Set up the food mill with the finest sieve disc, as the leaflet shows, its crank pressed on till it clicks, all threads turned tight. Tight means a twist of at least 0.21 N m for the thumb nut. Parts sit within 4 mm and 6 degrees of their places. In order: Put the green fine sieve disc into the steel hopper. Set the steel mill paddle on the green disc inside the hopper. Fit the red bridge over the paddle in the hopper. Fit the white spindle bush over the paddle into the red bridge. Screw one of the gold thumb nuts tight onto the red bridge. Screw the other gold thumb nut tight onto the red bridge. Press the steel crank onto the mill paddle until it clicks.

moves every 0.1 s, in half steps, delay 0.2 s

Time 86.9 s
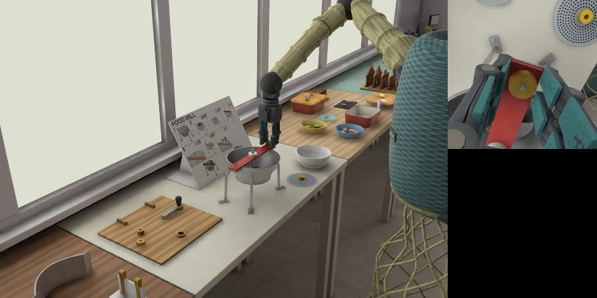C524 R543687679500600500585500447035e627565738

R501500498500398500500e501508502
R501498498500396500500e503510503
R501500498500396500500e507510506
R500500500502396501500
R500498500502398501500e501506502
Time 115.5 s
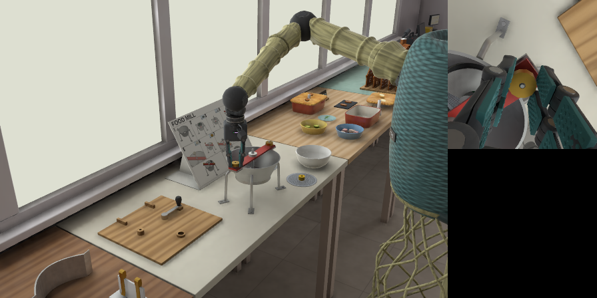C524 R508686631500600501400500506026e577582718

R501498496500606500500e500498500
R501498496500606500500
R501498496500608500500e499496498
R501498496500608500500
R501498496498606501500e502496501
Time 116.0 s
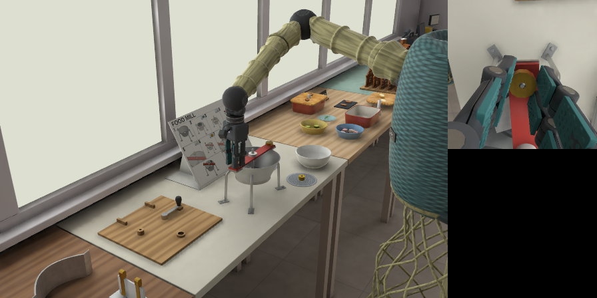C524 R508686631500600500449500586026e577580717

R501498496499606502500
R501498496500606500500e500498500
R501498496498606499500
R501498496498606499500e502494501
R501498496498606499500
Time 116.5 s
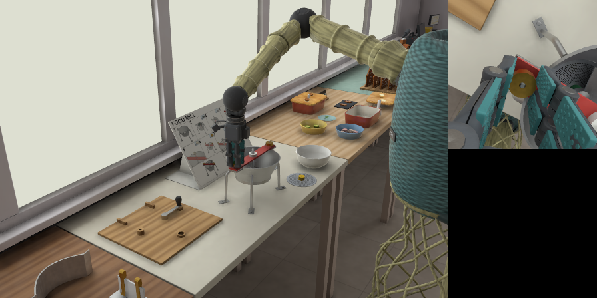C524 R508686631500600500544500590026e577579717

R501498496500606500500e499494498
R501498496500606500500
R501498496498606499500e502494501
R501498496498592499500
R501498496499566502500e502498501
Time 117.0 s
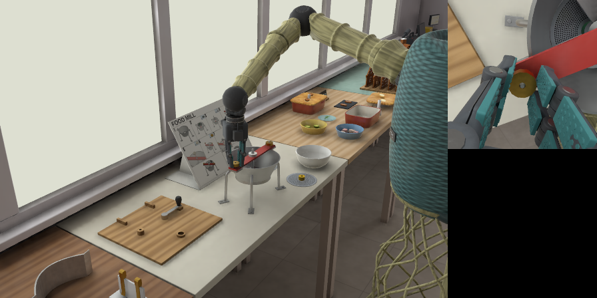C524 R508686631500600500599500514025e576577716

R501498496500542500510
R501498496500524500500
hold
R502498499500502500500
hold
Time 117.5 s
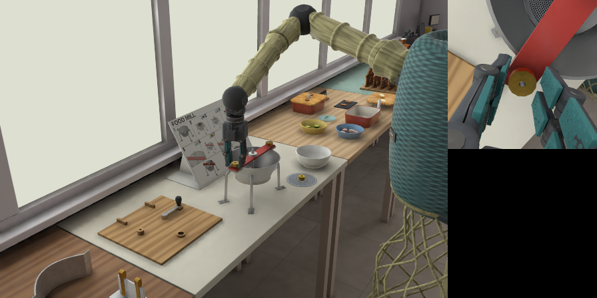C524 R508686630500600500595500468036e576576715

R500500500
hold
hold
hold
R500500500500458500500e503506505
R500500500500414500500
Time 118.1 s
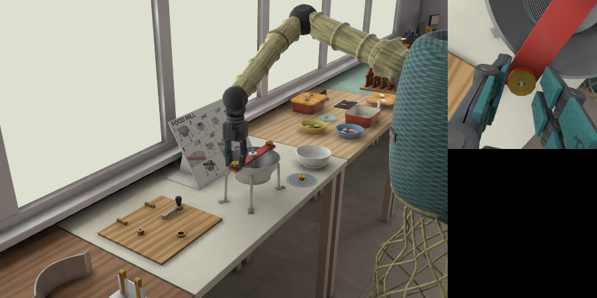C524 R508686630500600500595500468036e576576715

R500500500500396500500e501512504
R501498498500394500500
R501498498500394500500e501512504
R501498498500394500500
R500500500500394500500e503508505
